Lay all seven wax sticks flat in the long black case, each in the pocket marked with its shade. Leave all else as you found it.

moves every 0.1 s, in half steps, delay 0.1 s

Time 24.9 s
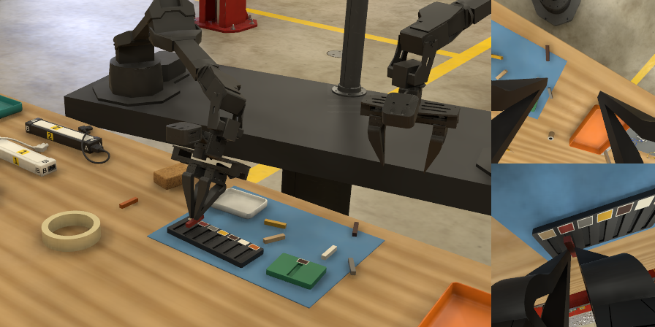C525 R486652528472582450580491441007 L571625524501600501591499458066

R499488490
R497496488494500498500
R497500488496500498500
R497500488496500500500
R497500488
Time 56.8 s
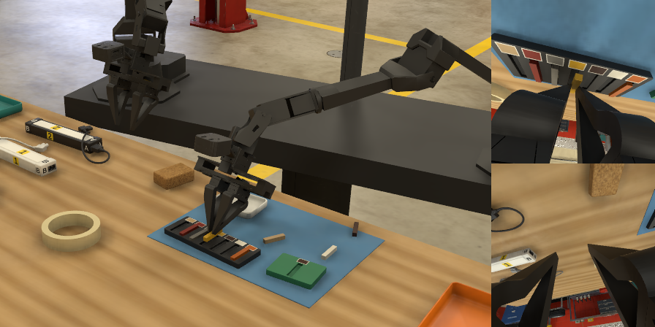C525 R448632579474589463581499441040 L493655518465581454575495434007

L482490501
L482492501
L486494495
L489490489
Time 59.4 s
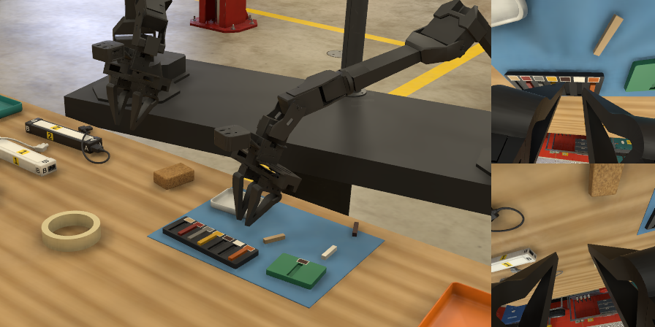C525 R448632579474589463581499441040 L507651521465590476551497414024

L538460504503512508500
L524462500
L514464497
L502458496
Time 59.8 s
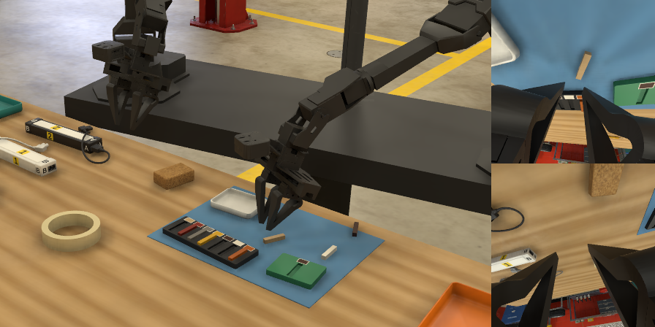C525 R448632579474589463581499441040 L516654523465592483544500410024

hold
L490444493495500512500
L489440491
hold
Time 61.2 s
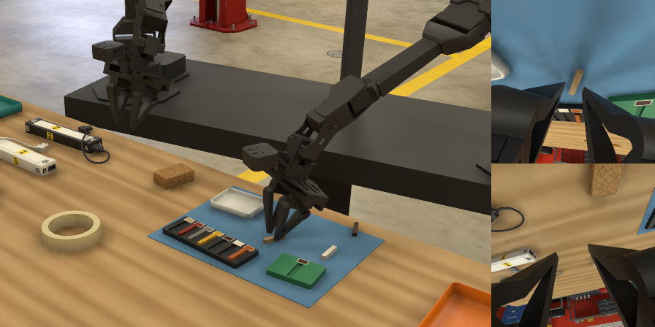C525 R448632579474589463581499441040 L518658523465592484543501410024

hold
hold
L498496496500500500476
hold
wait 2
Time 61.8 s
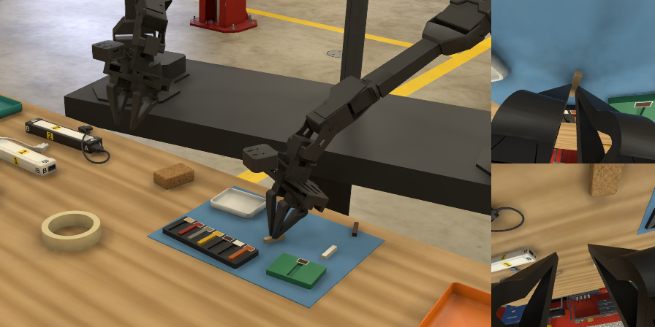C525 R448632579474589463581499441040 L519659523465593484543501410006

L496486494498500504500
L489452491496500508500
L481418489493500512500
L472420496495496510500
L460428505498492506500
L439432520500484504500
L422444531500478502500
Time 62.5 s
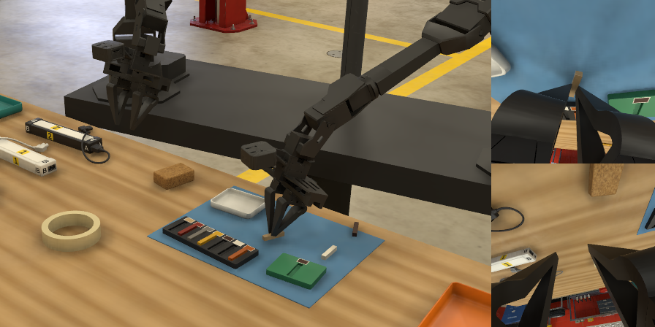C525 R448632579474589463581499441040 L518656523466593484545501411007

L419470541500474500500
L423486543500474498500
L431492542498476500500
L439498538498476502500
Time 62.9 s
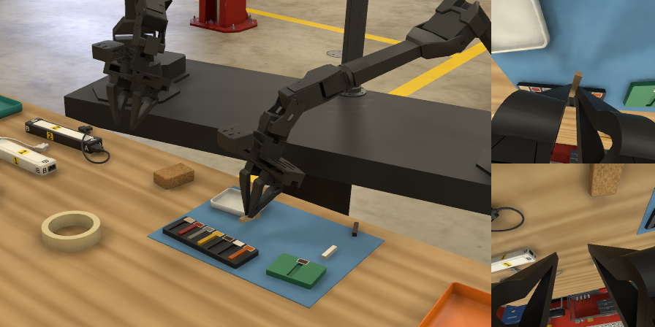C525 R448632579474589463581499441040 L507651528469593480557502418007

L448500535496478502500
L454502533496480504500
L462504530496482504500
L468504526496486504500
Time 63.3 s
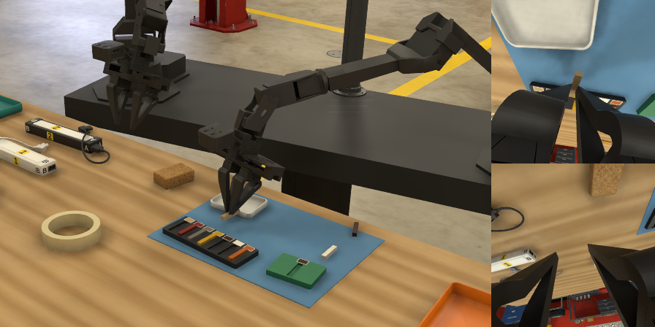C525 R448632579474589463581499441040 L499654534473593476568501426007

L473504518496488504500
L477504515496492504500
L481502509
L486500505
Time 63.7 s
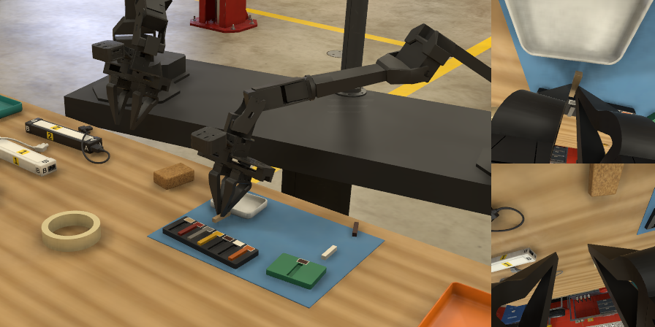C525 R448632579474589463581499441040 L496657537475593473573500432007

hold
hold
hold
L490486501500498506512
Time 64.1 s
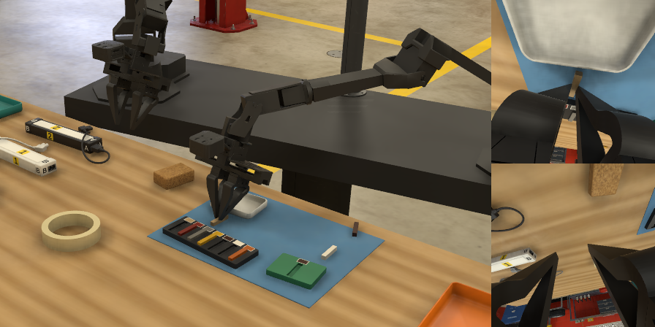C525 R448632579474589463581499441040 L495659538475593472573499432007

hold
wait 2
L490460499498502506500
L484414497495504512500
L488386493493500512500
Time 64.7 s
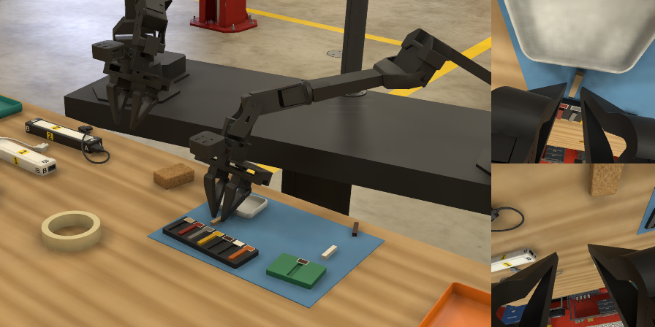C525 R448632579474589463581499441040 L495659538475593472574500433019

L499374488491494513500
L513368479487482513500
L536380472483472513500
L562400470479466511505
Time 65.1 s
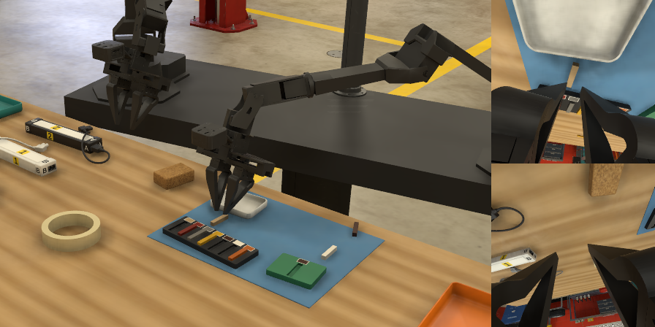C525 R448632579474589463581499441040 L496654537476592469576498435019

L582412467475462512500
L598418470473462514500
L610426473471464516500
L618436477473470518500
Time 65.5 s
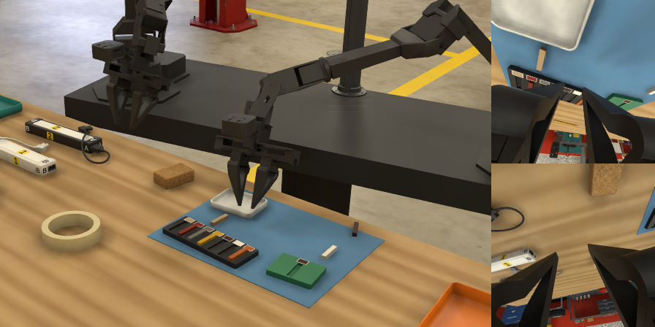C525 R448632579474589463581499441040 L510649532485588456588492453024

L621446486475476520500
L621456494477482521500
L618464501481486519500
L608472507485492519500
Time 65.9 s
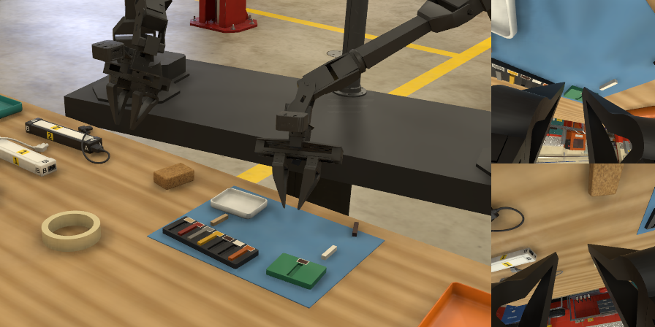C525 R448632579474589463581499441040 L530648529489581443595492470024

L595478512489496517500
L579482513493498516500
L563484512495500514500
L550490509495500510500
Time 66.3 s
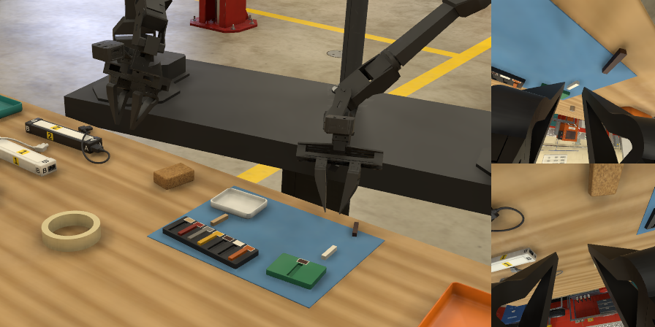C525 R448632579474589463581499441040 L547651531489577438597495476024

L536502506498500506500
L522504503
hold
hold
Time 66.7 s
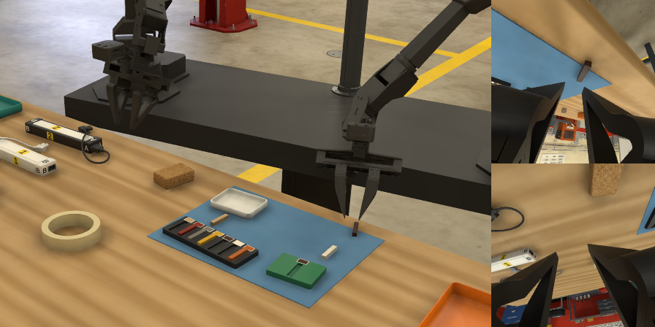C525 R448632579474589463581499441040 L555654532489577437597496477024

hold
hold
L500494498500502502500
L504506498
L506512496
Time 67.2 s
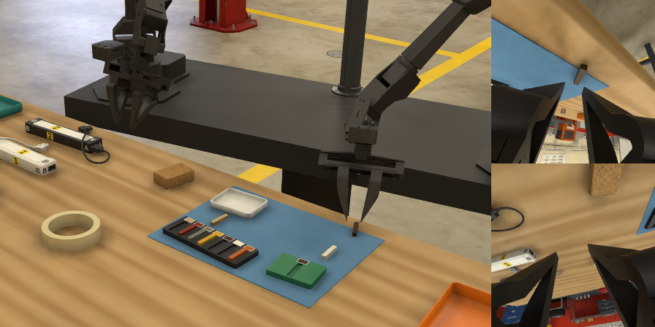C525 R448632579474589463581499441040 L556655533488577437597496477024

L508514497500500500500
L506514496
L504510498
L502506498
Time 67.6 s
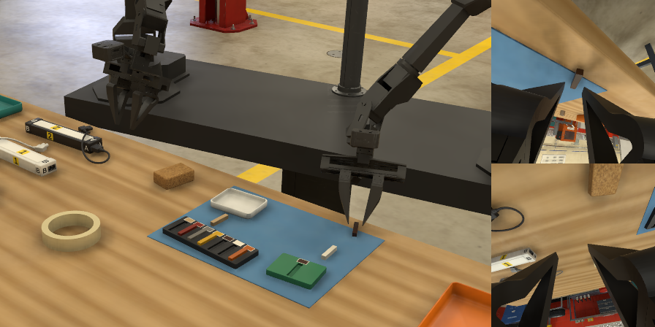C525 R448632579474589463581499441040 L557657533488577437597496476024

hold
hold
hold
L500502498
L500502498500500502476
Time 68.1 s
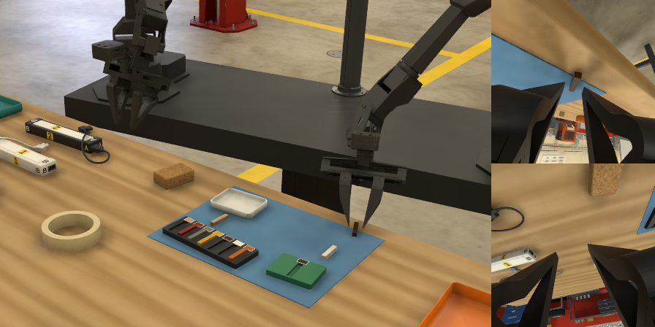C525 R448632579474589463581499441040 L557658533488577437597496476024

hold
hold
L502500498
L500494498
L488462493498502504500
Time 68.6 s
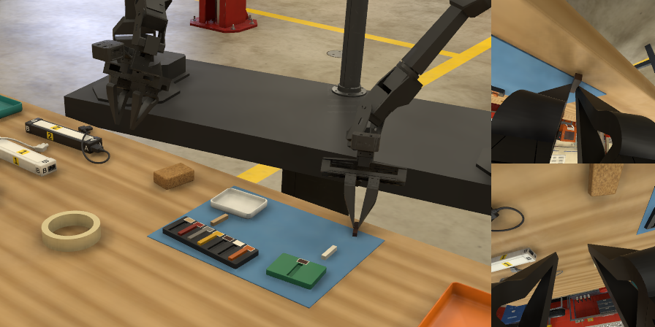C525 R448632579474589463581499441040 L557658533488577437597496476007

L473432490498502506500
L445428480498504504500
L416434471500508502500
L386444463502514500500
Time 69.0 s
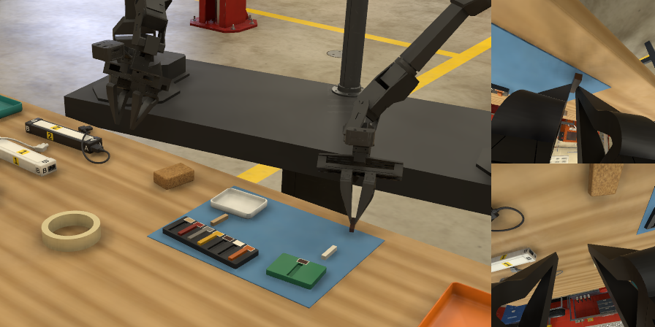C525 R448632579474589463581499441040 L554655532488577438596494474007

L370462458504518496500
L361476455506522496500
L355480453506524496500
L357484451506528498500
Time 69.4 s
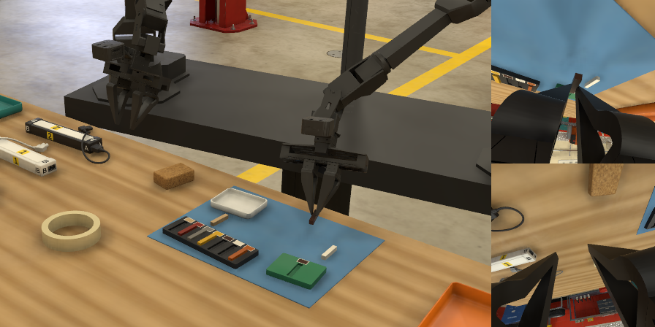C525 R448632579474589463581499441040 L534649526483579441592491462007

L361488453506530500500
L373492456506530502500
L384494459504528504500
L402498466502526506500
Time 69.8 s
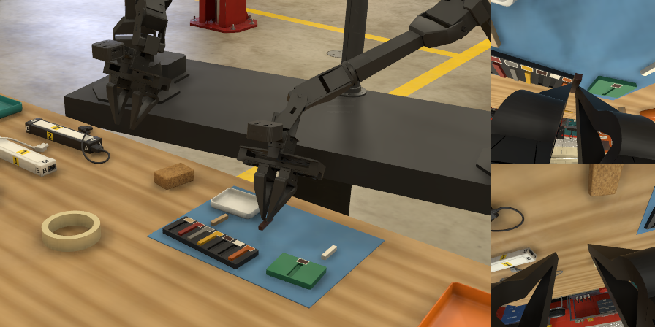C525 R448632579474589463581499441040 L514650519476582448584491446007

L416498471502522506500
L431500476500518506500
L445500478500514506500
L461498483500510506500
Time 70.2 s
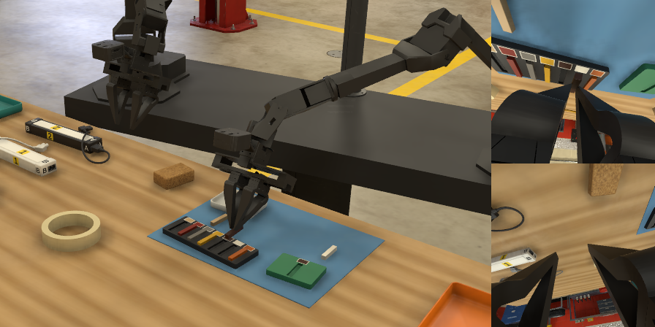C525 R448632579474589463581499441040 L500652515468582453576492435007

L471496488
hold
L488486493498502504500
hold
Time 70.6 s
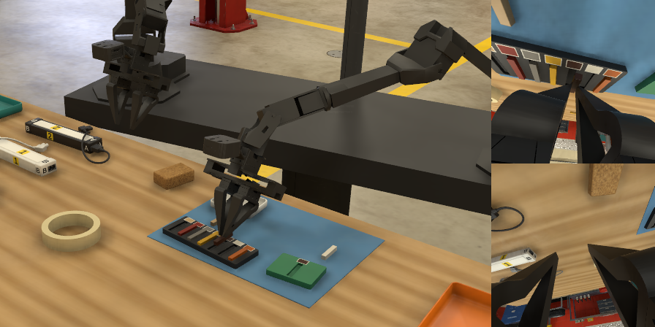C525 R448632579474589463581499441040 L498654515466582454574493433007

L492480494
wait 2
L488484495498500506500
L484490499497500508500
L482494499
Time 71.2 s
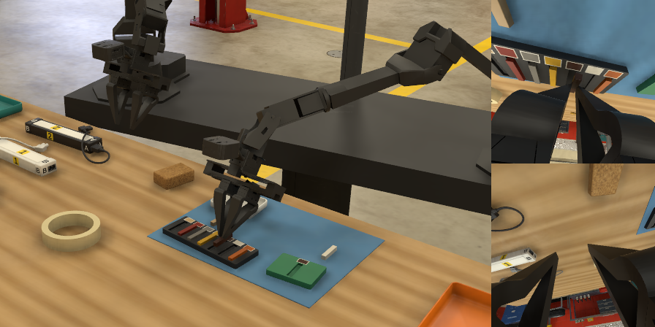C525 R448632579474589463581499441040 L498655515466582454574493433007

L482494499
L480492501
L482492501498502504500
L482492495
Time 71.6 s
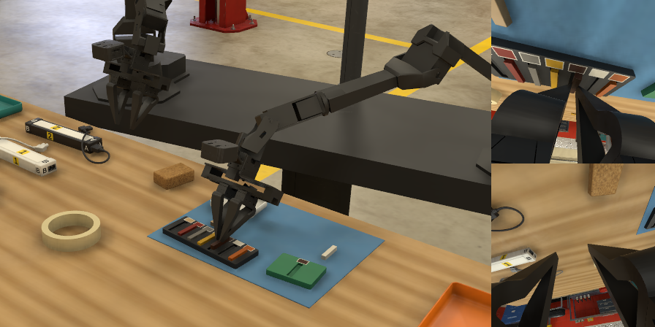C525 R448632579474589463581499441040 L496656514465581454574494433007

L487494489500500502500
hold
L493486488
hold
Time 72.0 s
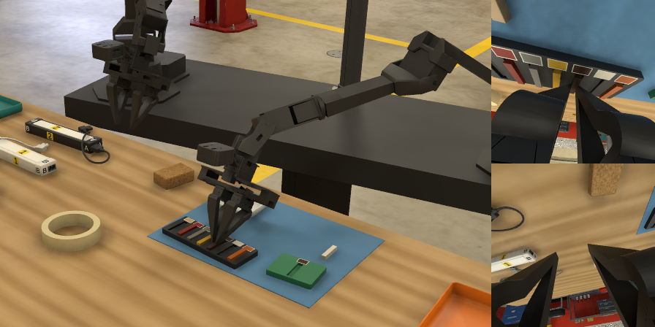C525 R448632579474589463581499441040 L495657514465582454574494433007

hold
hold
L497486492498500502512
hold
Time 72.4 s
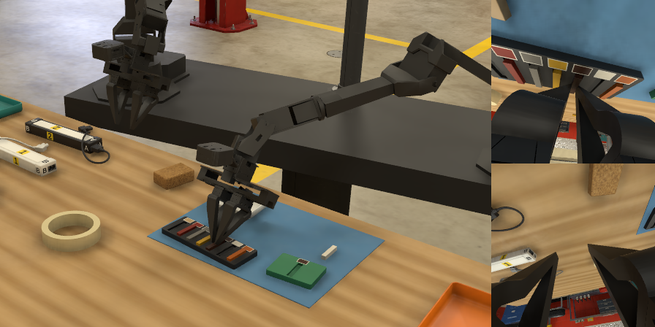C525 R448632579474589463581499441040 L495657513465582454574494433018

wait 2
L494466494498500506500
L488424495495500510500
L490394493495498514500
L499376490
L515366483495494516500
